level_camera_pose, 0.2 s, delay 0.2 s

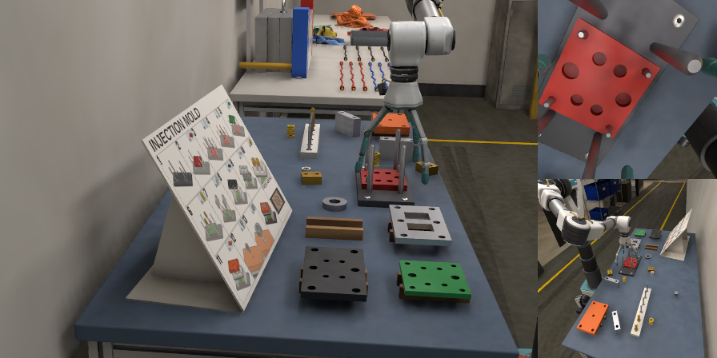R 306 480 1462, 4 100 0, 100 -4 -7, 169, tips 0 -95 200, 77 45 200, -77 44 200. Base. Camera 532, 0 33 94, 100 -1 0
R576620615504600500600496493169t500500500i500500500m500500500 B500500500

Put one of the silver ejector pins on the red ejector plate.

R575602617503600500600497493133t500520500i483489500m517491500
